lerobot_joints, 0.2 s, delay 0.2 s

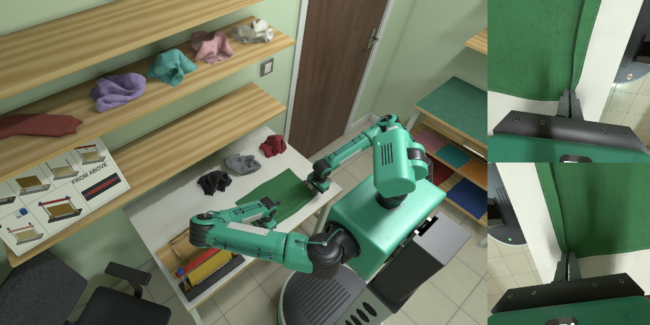R joints 64 47 -103 118 58 -71 -10, 412 -189 14, 0 1 -100, 100 -2 -1, 4. L joints 81 36 -124 116 63 -60 -2, 421 158 14, 0 1 -100, -100 4 0, 2. Torso joints 678. Base. Camera -85 673 1405, 50 -39 -77, -63 -78 -1
{"right_j1.pos": 64.3, "right_j2.pos": 46.9, "right_j3.pos": -103.4, "right_j4.pos": 118.3, "right_j5.pos": 58.1, "right_j6.pos": -71.3, "right_j7.pos": -10.2, "right_grip.pos": 3, "left_j1.pos": 81.4, "left_j2.pos": 35.8, "left_j3.pos": -123.8, "left_j4.pos": 116.1, "left_j5.pos": 63.5, "left_j6.pos": -60.2, "left_j7.pos": -2.3, "left_grip.pos": 2, "t1.pos": 678.2, "forward.pos": 0.0, "left.pos": 0.0, "turn_left.pos": 0.0}

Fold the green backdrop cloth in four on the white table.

{"right_j1.pos": 67.0, "right_j2.pos": 47.1, "right_j3.pos": -103.0, "right_j4.pos": 118.9, "right_j5.pos": 61.0, "right_j6.pos": -72.4, "right_j7.pos": -10.9, "right_grip.pos": 0, "left_j1.pos": 83.7, "left_j2.pos": 36.3, "left_j3.pos": -122.7, "left_j4.pos": 116.6, "left_j5.pos": 66.4, "left_j6.pos": -61.4, "left_j7.pos": -3.9, "left_grip.pos": 0, "t1.pos": 679.1, "forward.pos": 0.0, "left.pos": 0.0, "turn_left.pos": 0.0}
